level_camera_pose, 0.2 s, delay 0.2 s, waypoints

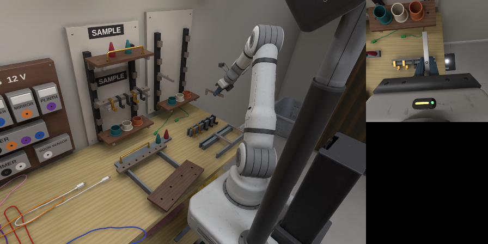R 237 576 1183, -36 87 34, 68 0 73, 11. Base. Camera 793, 4 55 83, 100 -8 0
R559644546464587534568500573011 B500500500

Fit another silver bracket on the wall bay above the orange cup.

R545628562464587534569500573000
